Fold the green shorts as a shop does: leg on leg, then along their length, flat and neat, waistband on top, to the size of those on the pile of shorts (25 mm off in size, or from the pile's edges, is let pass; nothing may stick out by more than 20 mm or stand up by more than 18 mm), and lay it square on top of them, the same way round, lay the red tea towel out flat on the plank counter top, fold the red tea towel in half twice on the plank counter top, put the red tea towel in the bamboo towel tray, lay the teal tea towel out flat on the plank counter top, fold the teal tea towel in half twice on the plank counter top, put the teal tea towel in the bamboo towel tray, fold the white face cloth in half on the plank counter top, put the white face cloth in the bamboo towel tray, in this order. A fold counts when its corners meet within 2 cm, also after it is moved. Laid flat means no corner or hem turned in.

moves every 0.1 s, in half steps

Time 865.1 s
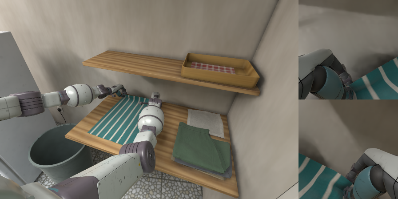C535 R515672488499587550525452584000t521549652i530569654m506569654e492622328 L448673513534587536466547419000t521450652i530431654m506432653e358603384

R502498512t500491502i500506501m500505501 L503502509t501509501i500495500m500494501
R505500513t500496500i500503500m500502500 L503500509t500503500i500498500m500498500
R505500513t500495500i500505500m500505500 L505500509t500505500i500495500m500495500
R505498513t500499500i500501500m500501500 L503498509t500501500i500498500m500498500
R503498509t500497500i500503500m500503500 L505500507t500504500i500496500m500495500
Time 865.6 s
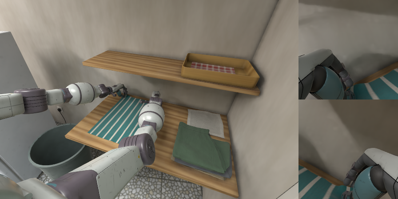C535 R516672491499587549525452584015t521540653i530576655m506576654e491616332 L449673516534587536466547419012t521458653i530426654m506426654e364599385

R503498508t500496500i500504500m500504500 L503500508t500505500i500495500m500495500
R501500504
hold
hold
hold
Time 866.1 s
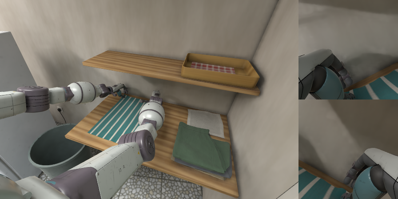C535 R516672492499587549525452584022t521537653i530580655m506579654e491614334 L449673517534587536466547419022t521463653i530421654m506421654e367597386

R501490504t500499500i500501500m500501500 L500488500t500501500i500499500m500499500
R503478508t500498500i500502500m500502500 L501476502t500502500i500498500m500498500
R502464506497500499500t500497500i500502500m500503500 L501464502t500503500i500497500m500497500
R497460499m500502500 L500462494498500501500i500498500m500498500
R488460479496500501500t501497500i500502500m500502500 L491460474496500501500t500503500i500497500m500497500
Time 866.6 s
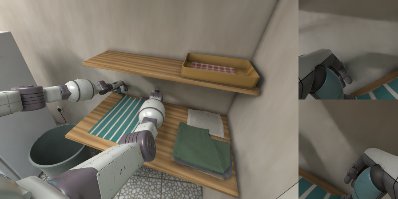C535 R516665493499587548524453585027t521534653i530582655m506582654e492614334 L450667517534587536466547418027t521466653i530418654m506418654e361596387

R478460455495500504500 L481458452494500502500i500498500m500498500
R466466427492500503500t500497500i500503500m500503500 L470462430492500503500t500503500i500497500m500497500
R462470414492500503500t500499500i500502500m500502500 L464466415492500503500e376516484
R462484414494500502500t500498500i500502500m500502500e519566419 L465482411e389516479
R466496419495500504500e523552426 L469494416496502499500
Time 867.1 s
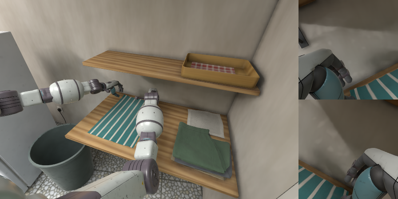C535 R508657473498590544526458587034t521531653i530585655m505585654e496632315 L441658497532589532466542416034t521469653i530415655m506415654e331602383

R468504424495500504500e516546431 L474504420494502500500
R468506424 L473506422494502502500
R468504424496498501500 L474504420494502502500
R467504423496498501500 L472506419
R467504423496500501500 L472506419496500499500
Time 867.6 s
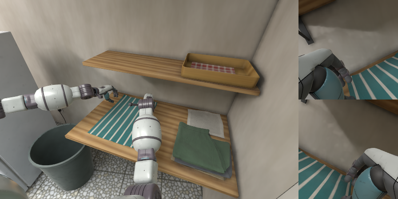C535 R500658455496591541526461588035t521530653i530585655m505586654e498644298 L435658478531591529465539415034t521469653i530415655m506415654e313607376

R468508420494500502500 L472510419494500502500e442506472
R469510422 L473512421e444502473
R469512422496498501500 L474512420496502501500e446502472
R470516426494498502500 L476518424494502502500
R475514434 L477512434
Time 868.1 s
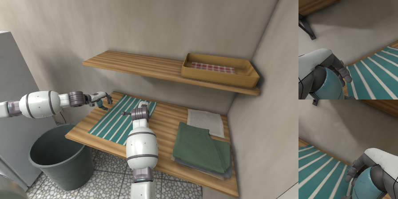C535 R493660435496592539526464589035t521530653i530585655m505586654e497652281 L427661458530592526465536414034t521469653i530415655m506414654e299609368

R481512451496500501500 L482512449
R486512465 L489512463
R492506484 L496506482
R498504494 L498502494498500501500
hold
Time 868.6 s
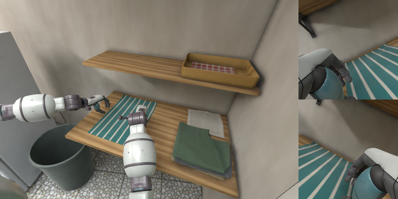C535 R490662427495593537527465590035t521530653i530585655m505586654e497655274 L424663450530592525464535413034t521469653i530415655m506414654e294610364

L500502500
hold
hold
B496500500
B483500500
B467500500
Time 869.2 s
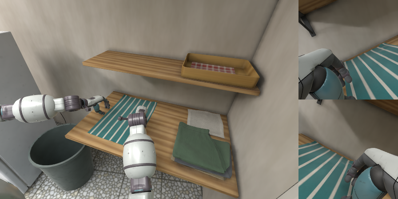C535 R489663424495593536527466590035t521530653i530585655m505586654e496654272 L424664447529593524464534413034t521469653i530415655m506414654e293610362

R497492491 B454500500
B449500500
B453500500
B465500500
B483500500
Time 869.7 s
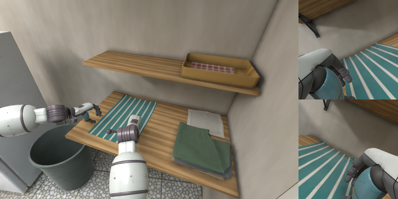C535 R481661402495592538527465590035t521530653i530585655m505586654e488655250 L416662424530592525464535413034t521469653i530415655m506414654e285610340

hold
hold
hold
hold
hold
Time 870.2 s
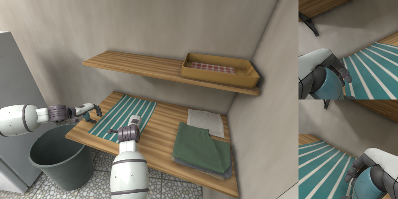C535 R481662403495593537527466590035t521530653i530585655m505586654e488655249 L416663425530592524464534413034t521469653i530415655m506414654e285610339

hold
hold
hold
hold
hold
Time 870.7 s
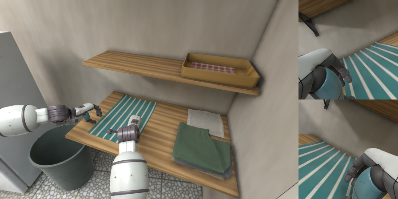C535 R481662402495593537527465590035t521530653i530585655m505586654e488655249 L416663425530592525464535413034t521469653i530415655m506414654e285610339

Le502508495
Le507530483
Le513550470
Le517560463
Le520560461
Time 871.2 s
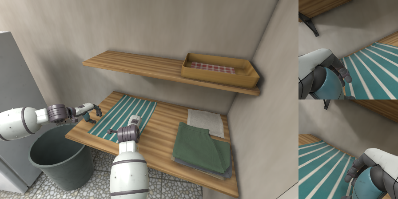C535 R481662402495593537527465590035t521530653i530585655m505586654e488655249 L416663425530592524464534413034t521469653i530415655m506414654e287618334

Le524560460
Le528560459
Le532560457
Le537560455
Le541560454
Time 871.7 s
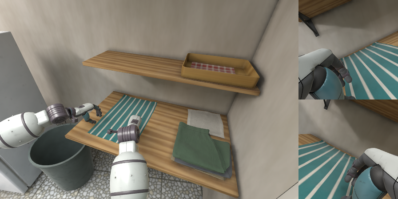C535 R481662402495593537527465590035t521530653i530585655m505586654e488655249 L416663425530592524464534413034t521469653i530415655m506414654e295634324

L500500500e548558454
Le551558453
L498500501e553552456
Le536534471
hold
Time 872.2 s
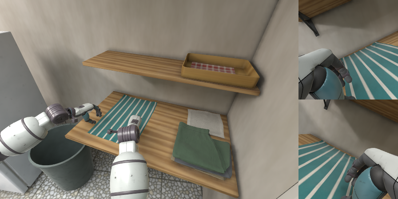C535 R481662402495593537527465590035t521530653i530585655m505586654e488655249 L416663425530592524464534413034t521469653i530415655m506414654e306646313

hold
hold
hold
R499508498 L499508498
R498516494 L499516496
R497528491 L498528494
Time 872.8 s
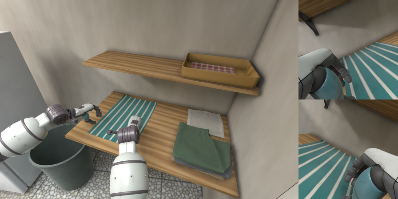C535 R481663402495593537527465590035t521530653i530585655m505586654e488655248 L416664425530592524464535413034t521469653i530415655m506414654e306647312

R496532489 L498532494
R497538491 L495538493
R495536493 L496536495
R497530497 L499530496
R499524498 L499522498
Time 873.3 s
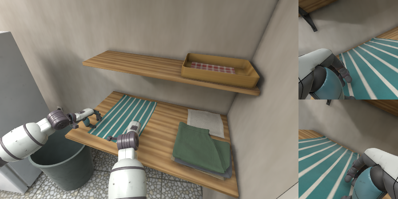C535 R480672400495593537527465590035t521530653i530585655m505586654e486657244 L415673423530592524464535413034t521469653i530415655m506414654e306649308

L500512500
hold
R500506500 Lt500501500
Rt499498501
R500506500 L500504500
R500506494t499497501 L500502494t501502501
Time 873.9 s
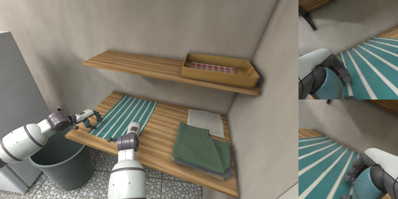C535 R480673399495593537527466590032t522533653i530585655m505586654e486657244 L415674423530592524464535413033t521468653i530415655m506414654e306649308

R497506486t499496501 L499502485
R498504475 L498502475t500503501
R496504465t499493501 L496502465t500504501
R496504457 L496502457t500505501
R494506453t499492501 L494502453
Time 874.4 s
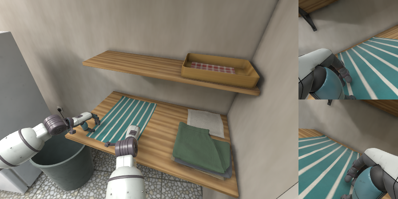C535 R479673392495593537527465590032t522533653i530585655m505586654e486658238 L414674415530592524464535413033t522468653i530415655m506414654e304651303

R496506453 L494502451t499505501
R496506453t498492501 L494504451501500502500t499506501
R494506451t498492501 L496504451
R494506451 L496504451
R495506455t498492501 L495504455t499506500e483506468
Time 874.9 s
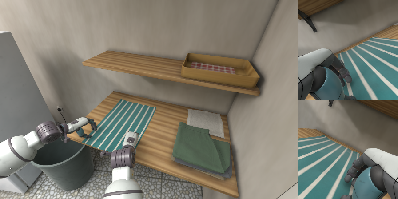C535 R477673379495593537527465590033t522532653i530585655m505586654e486660226 L412674402529592525464535413034t522469653i530415655m506414654e300654293

R497506461t498492501 L495504461e482504472
R497506472t498491501 L496504470e488502477
R497508478 L497506478e492502482
Lt499505501
R501508496 L501504496
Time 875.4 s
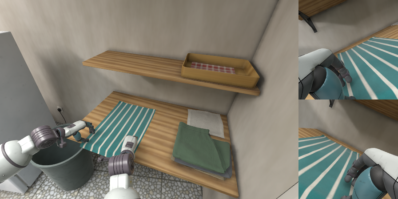C535 R477673374495593537527465590035t521531653i530585655m505586654e486660219 L411674396529592525464535413034t522469653i530415655m506414654e297654288

hold
hold
Lt499505501
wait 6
R499498498t498491501i500501500m500501500 L500496500502500499500t499506500i500499500m500499500
R501488497504500499500t498490501i500502500m500502500 L500486500504500499500t499508500i500498500m500498500
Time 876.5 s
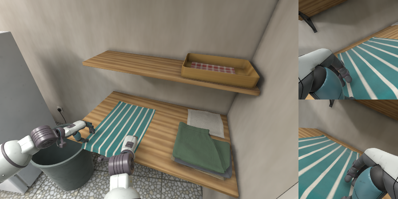C535 R477672374495593537527465590039t521526654i530586655m505586654e486660219 L411673396529592525464535413038t521473653i530414655m506414654e297654288

R502478495508500497500t498490500i500503500m500502500 L497476499508500497500t499507500i500497500m500497500
R501476489509500497500t500499500i500502500 L495472493511500496500t500501500
R498482482517500494500t501503499i500502500m500503500 L492482484517500494500t501498500i500498500m500498500
R497490472525500492500i500503500m500503500 L491492474523500492500t501498500i500497500m500497500
R493498462528500490500m500503500 L488498464528500490500t501500500
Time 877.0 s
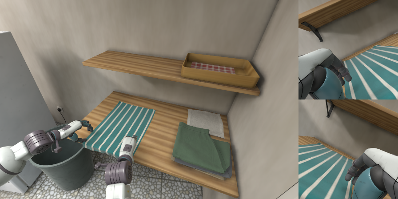C535 R477668371499588548525454585046t521524653i530590655m505590654e483661211 L410669394533587536466546418044t521475653i530410655m506410654e295656281

R491500456530500490500i500502500 L486500458530500490500
R489502455530500490500t501499500i500502500m500502500 L485502457530500490500t500502500i500498500m500498500
R489504457530502490500 L486504458530500490500t500501500
R487508462528502490500t500497500i500503500m500504500 L486510460528500490500t500503500i500497500m500496500
R487514462528500490500t500499500i500501500m500501500 L487514462528500490500t500501500i500499500m500499500
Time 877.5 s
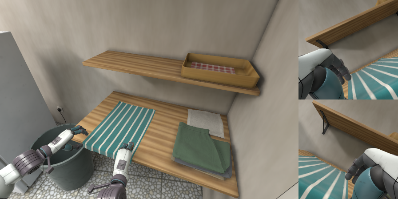C535 R474667360507571571519430568051t521522653i530594655m505594654e467663192 L406668383541570558472570435051t521477653i530406655m506406654e298661254

R488520464530500490500t500496500i500504500m500504500 L488520464530500490500t500504500i500496500m500496500
R488526466530500490500t500498500i500501500m500501500 L488528466530500490500t500501500i500499500m500499500
R490530472528500490500t500495500i500504500m500504500 L490532470528500490500t500504500i500496500m500496500
R492532477528500490500t500499500i500501500m500501500 L492534475528500490500t500501500i500499500m500499500
R493538486528500490500t500496500i500504500m500504500 L494540483528500490500t501505500i500496500m500496500
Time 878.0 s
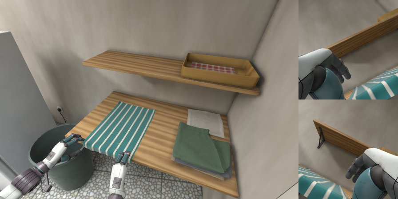C535 R472673353512549586512413548058t521519653i530597655m505597655e444663183 L404674376547549574479587456057t521480653i530403655m506402654e316663228

R494540489528502490500t500499500i500501500m501501500 L495542487528500490500t501502500i500499500m500499500
R495540493528502490500t500496500i500504500m501504500 L497542491528500490500t500504500i500496500m500497500
R496538495528500490500t500496500i500504500m500503500 L498538494526500491500t500504500i500496500m500497500e554506503
R498532501526500491500e486508534 L501532502525500492500e527508522
R502526506523500492500 L503524508523500492500e508510535
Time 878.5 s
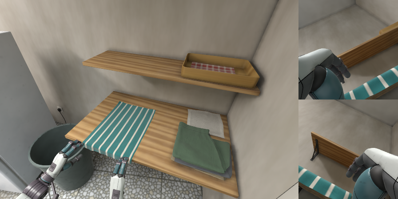C535 R471681352516525596504403525068t521514653i530602655m506602655e431665189 L404682375550525583487597478067t521486653i530398655m506398654e333665224

R504516511517500494500 L504516511517500494500e502508535
R504510511511500496500e515506525 L501512510511500496500e497506528
R502504506506500498500 L500504506506500498500e498504518
R502504499 L500504500502500499500
hold
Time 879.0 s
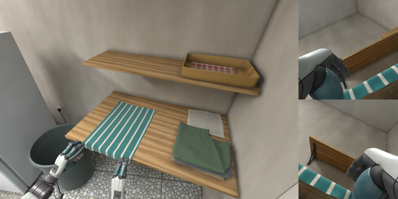C535 R472683353516517597501402517068t521514653i530602655m506602655e433666194 L404684377550517585489598486068t521486653i530398655m506398654e333666230

hold
R501502508 L503500508
R505502513 L505500515e488502519
R508500523 L508500523e481504532
R510500528 L510502528e488504534
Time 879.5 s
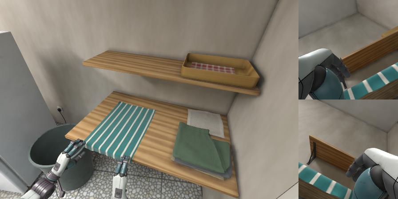C535 R473683356516517597501402517068t521514653i530602655m506602655e434667197 L405683379550517585489598486068t521486653i530398655m506398654e331667233

R510500535 L512502534e504504535
R512500536 L514500535e510504535
R512496536 L512496536e511504532
R510494530 L510492530
R505480515 L505480515
